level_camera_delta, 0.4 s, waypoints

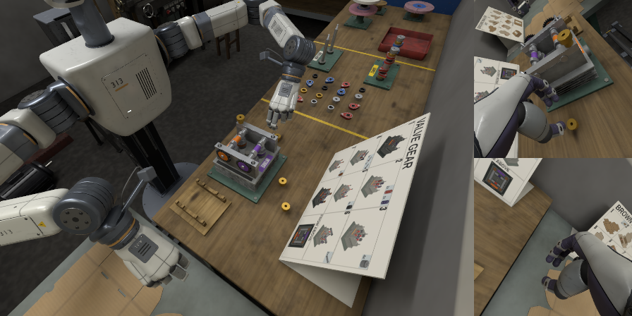R -170 521 112, 0 100 0, 83 0 -56, 24, tips 15 27 124, 23 66 126, 7 67 125, -9 40 66, -21 39 59. L 100 551 560, -1 100 0, 45 0 89, 35, tips 15 -22 124, 24 -72 125, 6 -72 125, -10 -40 66, -21 -39 60. Camera 657, -5 80 60, 100 6 0

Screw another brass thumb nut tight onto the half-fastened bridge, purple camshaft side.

R500500500500500500501t500500500i500500500m500500500l500500499 L512574505500491500500t501500500i500500500m500499500r500500499l500500500
